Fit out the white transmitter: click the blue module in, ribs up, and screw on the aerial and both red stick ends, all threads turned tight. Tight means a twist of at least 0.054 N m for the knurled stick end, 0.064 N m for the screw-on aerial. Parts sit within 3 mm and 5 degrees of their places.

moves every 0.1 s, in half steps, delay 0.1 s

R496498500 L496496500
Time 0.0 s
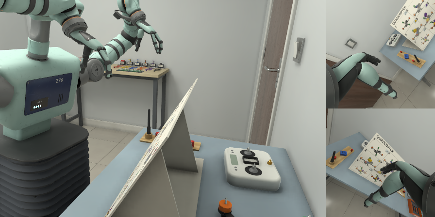C519 R456528419500600500589500455081t513490603i518589604m503590605e404487361 L488518493500600500411500545081t513510603i518411604m503410605e460508570

R498506498 L498504498
R504526496502500502500e506522494 L502522498e508522497
R515556491504500506500e521550489 L502540498502500502500e517546493
R523578486503500508500e533574482 L502548496e523560490
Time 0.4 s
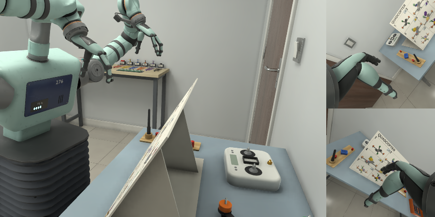C519 R457536418497600501589503455081t513490603i518589604m503590605e406493360 L489524493499600500411499546081t513510603i518411604m503410605e462514569

R525578486503500508500e535576482 L502540498e523560490
R517562489504500506500e531570484 L494526502500500498500e517552491
R504532496e519542489 L486506505498500498500e504528496
L486492505498500498500
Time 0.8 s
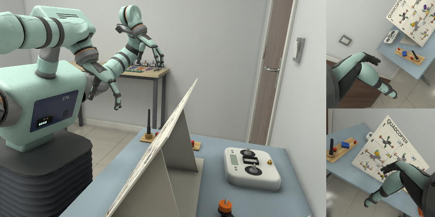C519 R462550415492600504589509455081t513490603i518589604m503590605e413506357 L489531493499600500411499545081t513510603i518411604m503410605e466525568

hold
L494498502
hold
R502502496
